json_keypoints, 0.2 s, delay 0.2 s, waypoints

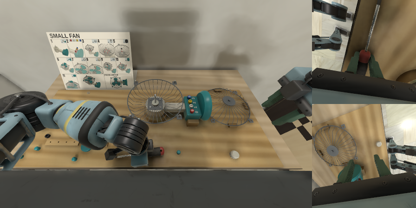R 374 -349 228, 1 1 -100, -100 7 -1, 52. L 299 49 35, 1 -5 -100, 99 12 0, 26. Base. Head 0 55. Camera 202 0 514, 58 0 -82, 0 -100 0
{"right": {"points": [373.1, -350.5, 348.1, 410.2, -351.7, 228.3, 337.9, -346.9, 227.8]}, "left": {"points": [298.7, 55.3, 154.7, 322.2, 51.7, 34.8, 276.4, 46.2, 34.9]}, "base": [0.0, 0.0, 0.000], "head": [0.001, 0.954]}

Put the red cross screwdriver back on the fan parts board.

{"right": {"points": [373.8, -349.8, 348.5, 410.9, -351.0, 228.8, 338.6, -346.1, 228.3]}, "left": {"points": [298.7, 55.3, 148.7, 309.2, 50.2, 28.8, 289.4, 47.8, 28.8]}, "base": [-0.5, 0.0, 0.000]}
